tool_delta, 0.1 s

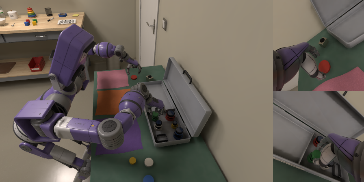R 115 748 691, 0 100 0, 100 0 8, 31, tips 16 23 124, 24 69 125, 6 68 125, -10 43 55. L -22 762 1149, -1 100 -1, -99 -1 -17, 68, tips 15 -5 125, 23 -88 125, 7 -88 125, -10 -40 66. Base. Camera 1613, 0 64 77, 100 0 0

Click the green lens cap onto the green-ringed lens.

R500500502500500500485t503528491i498487497m500488495r500500500 L500500500t500500500i500500500m500500500r500500500 B500500500
